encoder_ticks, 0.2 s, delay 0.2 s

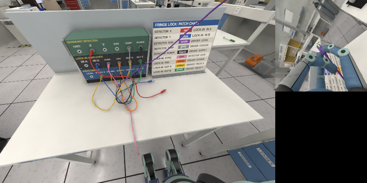R joints -35 -15 76 -91 113 -104, 351 -109 1329, 20 -95 -22, -5 22 -97, 19, tips 0 28 101, 11 5 145, -12 5 145. Torso joints 36. Base. Head -9 49. Camera 96 198 1276, 65 -10 -75, -15 -99 0
1647,1880,2913,1010,3331,870,19,0,28,101,11,5,145,-12,5,145,36,0,0,2048,1950,2603

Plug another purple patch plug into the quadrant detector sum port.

1650,1880,2914,1008,3328,869,4,0,28,102,-3,4,138,2,3,138,36,0,0,2048,1948,2603
